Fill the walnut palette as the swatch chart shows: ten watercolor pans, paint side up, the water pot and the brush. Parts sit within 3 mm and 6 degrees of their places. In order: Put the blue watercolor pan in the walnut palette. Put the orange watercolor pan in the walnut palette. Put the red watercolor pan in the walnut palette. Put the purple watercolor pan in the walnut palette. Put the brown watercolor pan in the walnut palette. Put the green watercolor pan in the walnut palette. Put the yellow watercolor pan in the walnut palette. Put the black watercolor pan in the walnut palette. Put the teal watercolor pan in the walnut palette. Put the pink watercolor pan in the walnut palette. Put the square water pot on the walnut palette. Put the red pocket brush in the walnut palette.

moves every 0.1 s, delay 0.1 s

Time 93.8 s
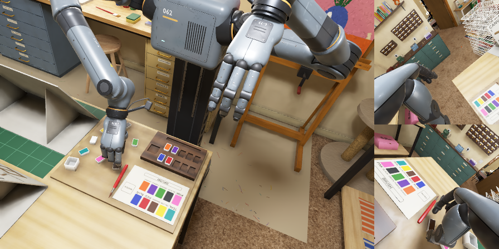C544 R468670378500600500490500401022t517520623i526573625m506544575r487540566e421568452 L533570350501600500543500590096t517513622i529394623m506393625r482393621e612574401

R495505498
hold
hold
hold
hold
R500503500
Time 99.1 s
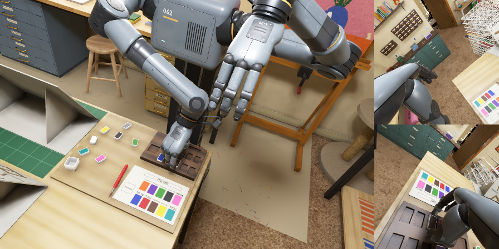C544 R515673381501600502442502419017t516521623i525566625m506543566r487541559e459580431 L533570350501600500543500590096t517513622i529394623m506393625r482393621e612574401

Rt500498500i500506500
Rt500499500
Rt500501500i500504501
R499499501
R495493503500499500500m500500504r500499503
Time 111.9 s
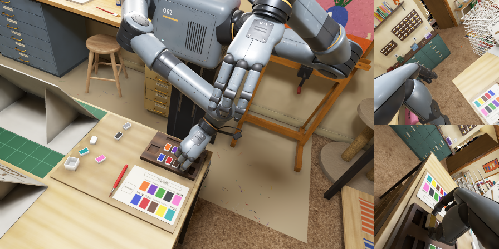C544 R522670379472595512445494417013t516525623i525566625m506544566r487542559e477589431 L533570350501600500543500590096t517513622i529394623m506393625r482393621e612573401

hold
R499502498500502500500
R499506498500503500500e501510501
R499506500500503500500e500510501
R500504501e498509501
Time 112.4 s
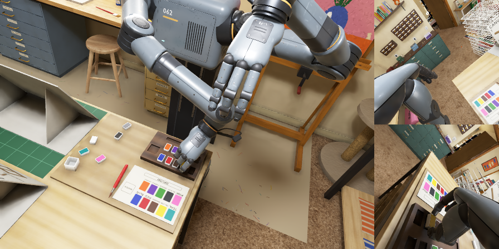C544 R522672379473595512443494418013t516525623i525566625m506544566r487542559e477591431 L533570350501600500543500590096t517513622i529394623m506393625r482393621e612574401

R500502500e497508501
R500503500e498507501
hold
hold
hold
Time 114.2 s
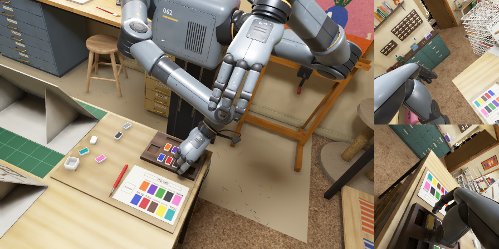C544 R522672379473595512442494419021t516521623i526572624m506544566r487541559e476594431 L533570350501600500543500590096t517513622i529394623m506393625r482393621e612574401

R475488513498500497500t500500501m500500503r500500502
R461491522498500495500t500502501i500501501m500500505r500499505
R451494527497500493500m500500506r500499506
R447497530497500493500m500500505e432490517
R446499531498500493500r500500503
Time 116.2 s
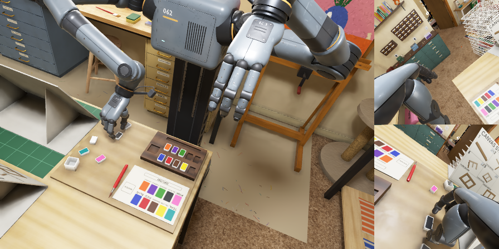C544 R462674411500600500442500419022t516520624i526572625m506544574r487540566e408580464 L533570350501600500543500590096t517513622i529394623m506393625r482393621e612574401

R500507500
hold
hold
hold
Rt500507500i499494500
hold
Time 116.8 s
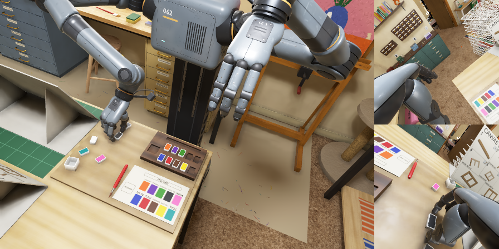C544 R462677411500600500441500419021t516520624i526572625m506544574r487540566e408582464 L533570350501600500543500590096t517513622i529394623m506393625r482393621e612574401

Ri499494500
Rt501501499i500498499
Rt501505498i500494498
Rt501508498i499492498m500500497r500500497
R501497500
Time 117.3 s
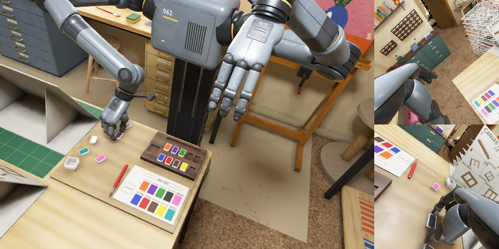C544 R462677411500600500441500419014t516525623i525567625m506544574r487540566e408582464 L533570350501600500543500590096t517513622i529394623m506393625r482393621e612574401

R503492499m500500497r500500497
R511488497m500500497r500500497
R523488493m500500497r500500497
R535489488500499500500m500500497r500500497
R544490484
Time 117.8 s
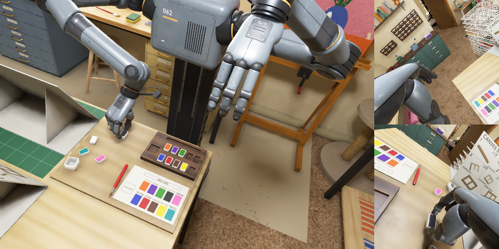C544 R469672409500600500442500419013t516525623i525566625m506544569r487540561e410581460 L533570350501600499543500590096t517513622i529394623m506393625r482393621e612574401

R550491483m500500497r500501498
R552492483500499500500
R553493483
R552495482m500501499r500501499
R552497482
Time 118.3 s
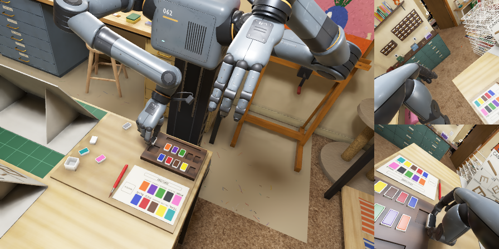C544 R497668400500600500443500418013t516525623i525566625m506544566r487541559e429585442 L533570350501600500543500590096t517513622i529394623m506393625r482393621e612574401

R552498483500499500500
R549500485
R542502486e536513489
R532505489499499499500e530511493
R521508493e521508496
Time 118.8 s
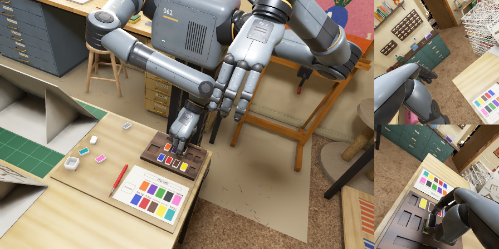C544 R522668392499600501443500418014t516525623i525566625m506545565r487542558e453591432 L533570350501600500543500590096t517513622i529394623m506393625r482393621e612574401

R511507496
hold
hold
hold
hold
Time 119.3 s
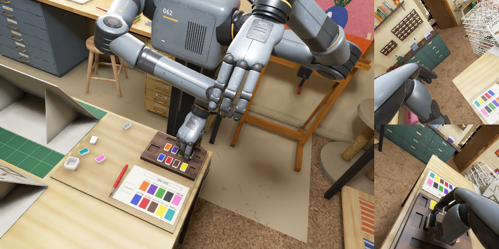C544 R527670391500600500444500417014t516525623i525566625m506545565r487542558e459593432 L533570350501600500543500590096t517513622i529394623m506393625r482393621e612574401

R500503500500502500500
R500506501499503500500
R500506501499502500500
R500504501500501500500
R500503500
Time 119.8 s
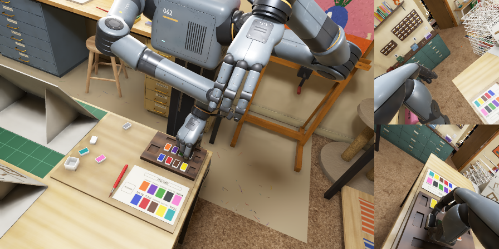C544 R527672391500600499442499419014t516525623i525566625m506545565r487542558e460594432 L533570350501600500543500590096t517513622i529394623m506393625r482393621e612574401

R500503500
hold
hold
Rt501503499i500497499
Rt500499500i500499500
Ri500501500
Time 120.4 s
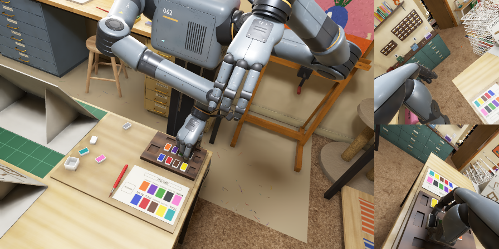C544 R527673391500600499441499419014t516525623i525566625m506545565r487542558e460595432 L533570350501600500543500590096t517513622i529394623m506393625r482393621e612574401

Rt500499500i500502500
Rt500499500i500503500
Rt500497500i500504500
Rt501495500i501507500m500499504r500499503
Rt501495500i500507500m500500506r500499505
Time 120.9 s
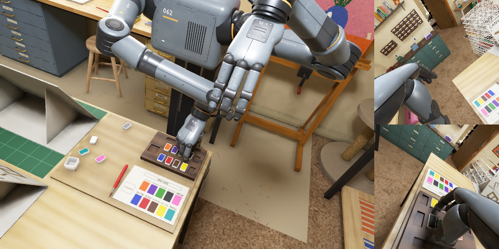C544 R527673391500600499441499419017t515523623i525568625m506545565r487542558e460595432 L533570350501600500543500590096t517513622i529394623m506393625r482393621e612574401

Rt502495500i501506500m500500506r500499506
Rm500500505r500499505
R497497500m500499504
R493491500500501500500t500502500i500501500r500500502
R482488501500503500500t500507500i500495500m500500499r500501500
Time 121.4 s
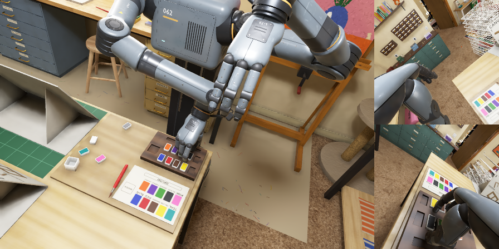C544 R526673391500600499441499419026t517517623i526575625m506544573r487540565e460594432 L533570350501600500543500590096t517513622i529394623m506393625r482393621e612574401

R466489501500505500500t500509499i500493499m500500497r500500497
R453492501500506500500t499500500i500501500m500500501r500500501
R446495501501507500500i500502501e458494514
R443497501501508500500t499496501i500502501
R443498501500509500500
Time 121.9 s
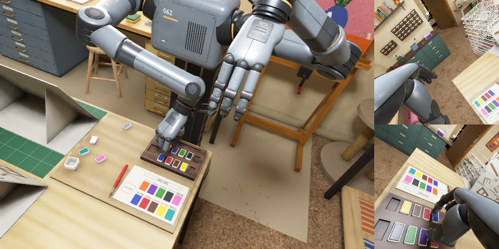C544 R507668391500600499434500425021t517521623i526573625m506543574r487540566e444590435 L533570350501600500543500590096t517513622i529394623m506393625r482393621e612574401

R443498501500509500500
R443499501501508501500
R443500501501508501500
R443501501500508500500
R443502501500508500500
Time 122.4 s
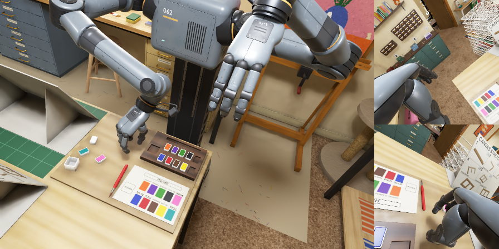C544 R476667391500600500423500436022t516519624i526573625m506544575r487540567e423585447 L533570350500600500543500590096t517513622i529394623m506393625r482393621e612574401

R443502501500508501500
R445504501500508501500
R449506500500507500500
R459508500500506500500
R471509501500505500500
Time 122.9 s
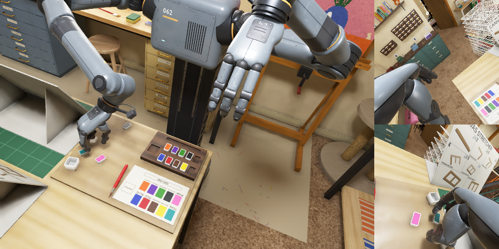C544 R446669390500600500415500448022t516519624i526573625m506544575r487540567e410583460 L533570350501600500543500590096t517513622i529394623m506393625r482393621e612574401

R484508501
R494504500
hold
hold
hold
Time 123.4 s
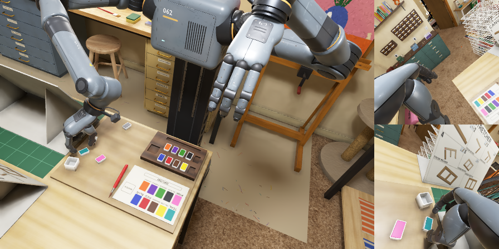C544 R438672390500600500412500452022t516519624i526573625m506544575r487540567e408584463 L533570350501600500543500590096t517513622i529394623m506393625r482393621e612574401

R500504500
R500507501
R500510501
R500511500
R500507500
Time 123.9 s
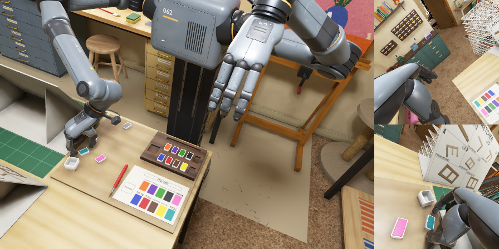C544 R438675390500600500413500452022t516519624i526573625m506544575r487540567e408585463 L533570350501600500543500590096t517513622i529394623m506393625r482393621e612574401

R500502500
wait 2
Rt500507500i499494500
hold
Rt500506500i499494500
hold
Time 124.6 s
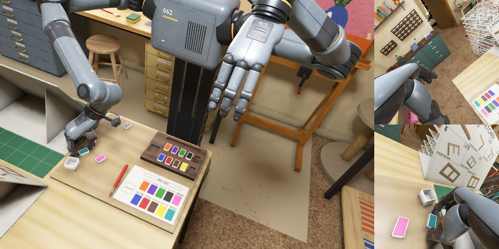C544 R438677390500600500412500452015t516525624i525568625m506544575r487540567e409586462 L533570350501600500543500590096t517513622i529394623m506393625r482393621e612574401

Rt501504499i500495499m500500499r500500499
Rt501507498i499493498m500500497r500500497
R502497500
R505491499t501508498i499492498m500500497r500500497
R515488497500498500500m500500497r500500497
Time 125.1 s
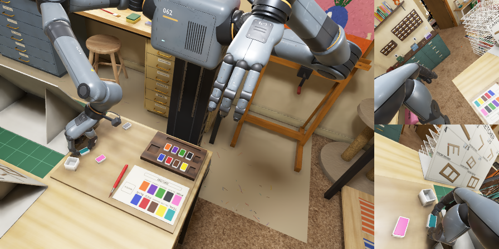C544 R438676390500600500412500452013t516525623i525567625m506544572r487540564e409586462 L533570350501600500543500590096t517513622i529394623m506393625r482393621e612574401

R530489495500495500500m500500497r500500497
R544490493500493500500m500500497r500500497
R554491491501492501500
R559492489501491500500m500500497r500501498
R561493489500491500500
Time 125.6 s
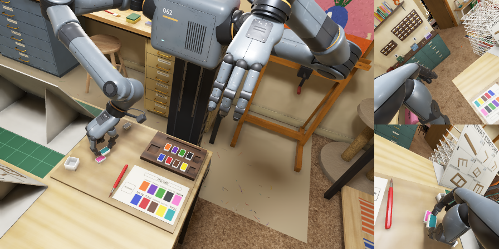C544 R459670387500600500418500442013t516526623i525567625m506544568r487541560e415585454 L533570350501600500543500590096t517513622i529394623m506393625r482393621e612574401

R560494489500491500500
R561495490500491500500
R561496489499490499500e536507476
R561497490499490499500e537509479
R560498490500491500500e542509480
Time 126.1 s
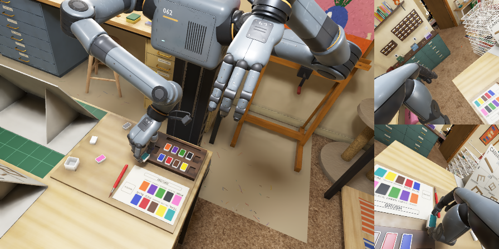C544 R492667382500600500430500429013t516526623i525567625m506544566r487542559e434588439 L533570350501600500543500590096t517513622i529394623m506393625r482393621e612574401

R560499489500491500500
R557501490499491500500
R551502491499492499500
R540505493499494499500
R527508495500496499500
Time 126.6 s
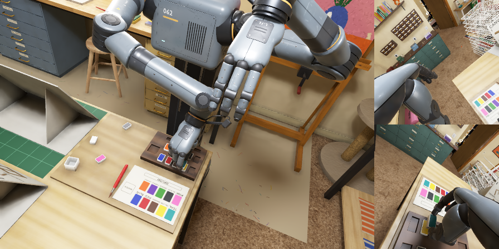C544 R523668377500600500442500419013t516526623i525567625m506544566r487542559e458592432 L533570350501600500543500590096t517513622i529394623m506393625r482393621e612574401

R515507497500497500500
hold
R500501500
R499500501499500499500
hold
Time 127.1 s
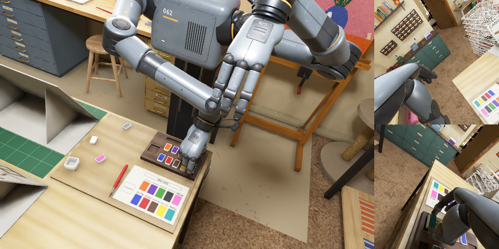C544 R529670376500600500445500417013t516526623i525567625m506544566r487542559e465594431 L533570350501600500543500590096t517513622i529394623m506393625r482393621e612574401

R500500500
R500502500500501500500
R500505500500503500500
R499505500499504500500
R499504500
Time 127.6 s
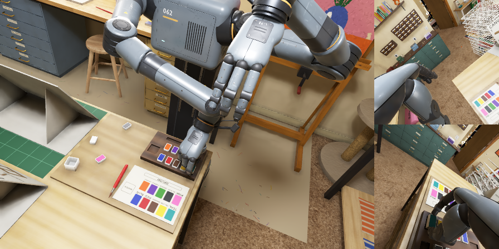C544 R529672377500600500442500418013t516526623i525567625m506544566r487542559e465594431 L533570350501600500543500590096t517513622i529394623m506393625r482393621e612574401

R500503500
R500503500t502507499m500501499r500501499
R500503500
hold
hold
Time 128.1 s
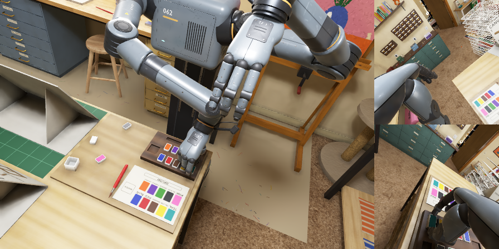C544 R528673376500600499441499419013t516525623i525566625m506545565r487542558e466595431 L533570350501600500543500590096t517513622i529394623m506393625r482393621e612574401

R500502500501500500500
hold
hold
Rt502504499i500496499
Rt500501500i500500501
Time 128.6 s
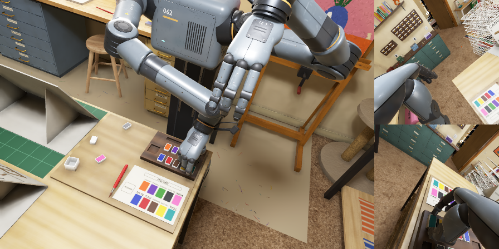C544 R528673376500600499441499419014t516525624i525566625m506545565r487542558e466595431 L533570350501600500543500590096t517513622i529394623m506393625r482393621e612574401

Rt500499500i500501500
Rt500499500i500502500
Rt500498500i500503500
Rt500497500i500504500
Rt501495500i501507500m500499504r500499503
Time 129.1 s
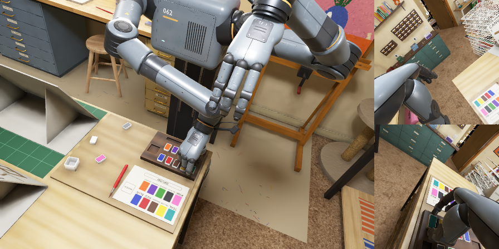C544 R529673376500600499441499419016t516523624i525567625m506545565r487542558e466595431 L533570350501600500543500590096t517513622i529394623m506393625r482393621e612574401

Rt501495500i501508500m500500506r500499505
Rt501495500m500499507r500499505
Rt501496500i500502500m500500505r500499505
R498498501t501496500i500499500m500500504r500499504
R494491502500501500500i500498500
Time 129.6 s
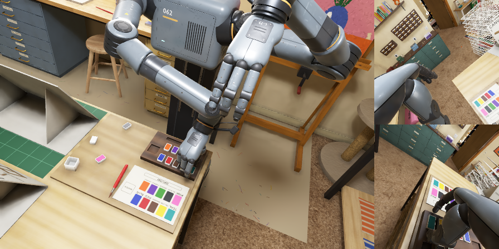C544 R528673376500600499441500419023t517519623i526575625m506544573r487541564e466595431 L533570350501600500543500590096t517513622i529394623m506393625r482393621e612574401

R482488502500502500500t500500501i500498500
R467490504500504500500t500502500e469493504
R453493506500506500500t500503500e461494507
R446496507500506500500e456494511
R444498507501506500500
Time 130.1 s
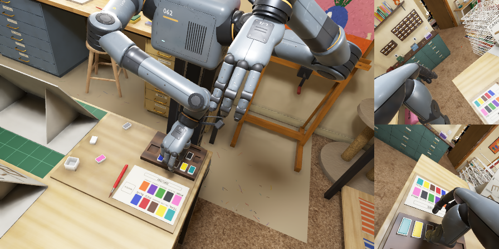C544 R512668378501600499436499423023t517519623i526573625m506544575r487540566e454592432 L533570350500600500543500590096t517513622i529394623m506393625r482393621e612574401

R444499507501507500500
R444500507501507501500
R444501507500507501500
R444501507500507501500
R444502508501507500500
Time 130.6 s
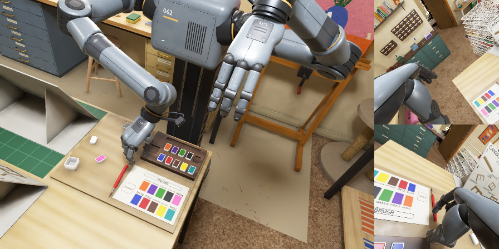C544 R481668381500600499427500432022t517520623i526573625m506544575r487540566e431588441 L533570350500600500543500590096t517513622i529394623m506393625r482393621e612574401

R446504507501507500500
R450505506500506500500
R459506505500505501500
R471508504501504501500
R484506502
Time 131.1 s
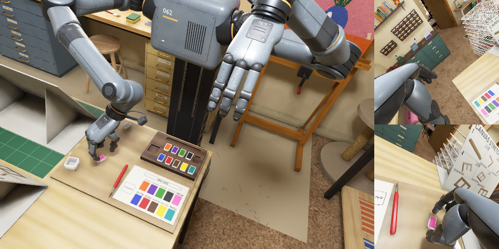C544 R455671384500600500420500440022t517520623i526573625m506544575r487540566e417585453 L533570350501600500543500590096t517513622i529394623m506393625r482393621e612574401

R494503501
hold
hold
hold
R500503500
R500507500
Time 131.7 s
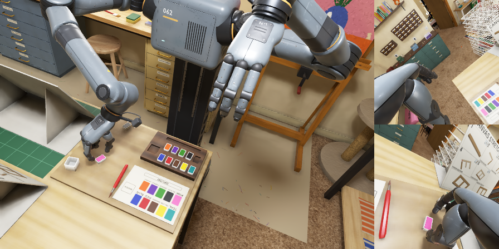C544 R453672384500600500419500441022t517520623i526573625m506544575r487540566e415586454 L533570350501600500543500590096t517513622i529394623m506393625r482393621e612574401

R500511500
R500511500
R500507500499501500500
hold
R500500500500500500500
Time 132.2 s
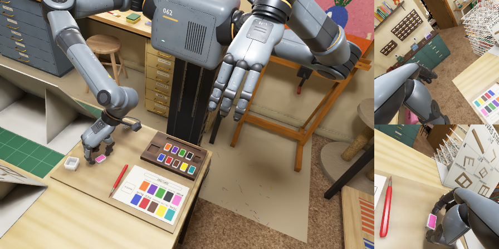C544 R453677384500600500419500442022t517520623i526573625m506544575r487540566e416588453 L533570350501600500543500590096t517513622i529394623m506393625r482393621e612574401

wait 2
Rt500502500i500498500
Rt500504500i500495500
Rt500504500
Rt500504500i500495500
Rt500504500i500495500
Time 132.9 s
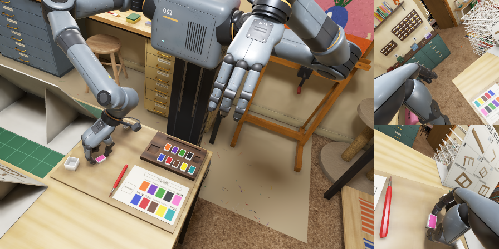C544 R453677384500600500419500442016t517523624i525568625m506544575r487540566e416588453 L533570350501600500543500590096t517513622i529394623m506393625r482393621e612574401

Rt500501500i500498500
Rt500503499i500497499m500500499
Rt500506498i499494498m500500497r500500497
R500499500
R502494500t501507499m500500497r500500497
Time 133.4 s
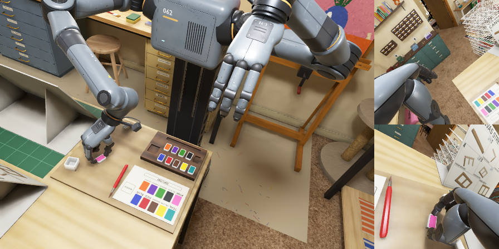C544 R453677384500600500419500442014t516524623i525566625m506544573r487540565e416588453 L533570350501600500543500590096t517513622i529394623m506393625r482393621e612574401

R507489501500499500500i500494499m500500497r500500497
R518488501500498500500m500500497
R530490501500496500500m500500497r500500497
R543491501500494500500
R551491501500494500500m500500497r500501498e519504481
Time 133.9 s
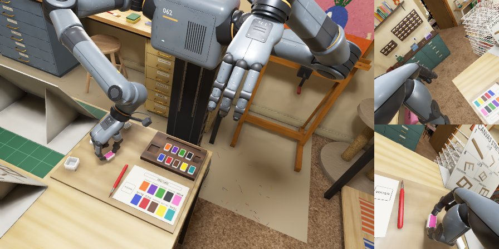C544 R462672385500600500421500438014t516525623i525566625m506544568r487540560e418586451 L533570350501600500543500590096t517513622i529394623m506393625r482393621e612574401

R555493502500493500500
R556494502500493500500
R556495502500493500500
R556496502500493500500
R556496502500493499500t502506499m500500499r500501499
